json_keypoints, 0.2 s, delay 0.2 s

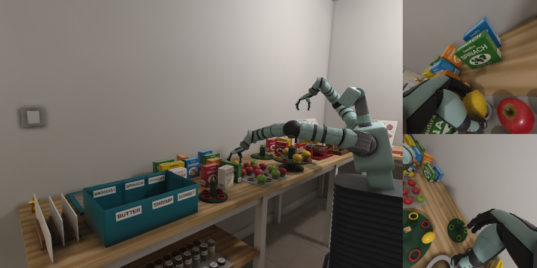R 453 -197 414, 0 0 -100, 100 0 0, 55, tips 13 5 104, 18 73 105, 3 73 105. L 747 260 74, 0 0 -100, -86 -51 0, 46, tips 12 -10 105, 18 -69 105, 3 -68 105. Base. Camera 102 1594 479, 56 -82 -15, -83 -56 1
{"right": {"points": [453.3, -197.3, 533.6, 415.3, -197.3, 413.7, 490.6, -197.3, 413.5], "thumb": [12.6, 5.1, 104.3], "index": [17.7, 73.0, 105.2], "middle": [3.0, 72.9, 105.0]}, "left": {"points": [746.3, 260.0, 193.8, 718.4, 243.2, 73.7, 775.3, 276.6, 73.9], "thumb": [12.4, -10.0, 104.6], "index": [17.9, -69.4, 105.1], "middle": [3.3, -67.7, 105.0]}, "base": [0.0, 0.0, 0.000]}

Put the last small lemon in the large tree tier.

{"right": {"points": [452.7, -198.1, 533.3, 414.3, -198.0, 413.4, 490.5, -198.1, 413.2], "thumb": [12.7, 4.9, 104.3], "index": [17.6, 73.4, 105.2], "middle": [3.0, 73.1, 105.0]}, "left": {"points": [694.0, 174.6, 237.4, 672.6, 160.8, 117.4, 715.7, 188.2, 117.4], "thumb": [13.8, -21.6, 103.7], "index": [17.6, -61.5, 104.5], "middle": [3.3, -63.8, 104.4]}, "base": [-0.1, -0.2, 0.000]}
